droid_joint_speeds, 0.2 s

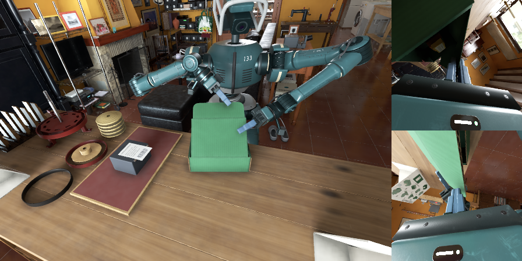R joints 83 43 -60 125 -86 70 -21, 383 -20 1078, 19 67 -71, -94 -9 -34, 0. L joints 121 44 -138 124 -53 -14 -81, 459 34 996, 45 -82 -35, 66 4 75, 7. Torso joints 349. Base. Camera 1078 -11 1450, -79 -17 -59, -16 98 -6

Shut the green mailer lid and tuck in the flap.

[-0.29, 0.16, -0.15, 0.31, -0.32, -0.22, 0.07, 1.00, -0.12, 0.05, 0.06, 0.02, 0.12, -0.05, -0.30, 1.00, 0.003, 0.000, 0.000, 0.00]
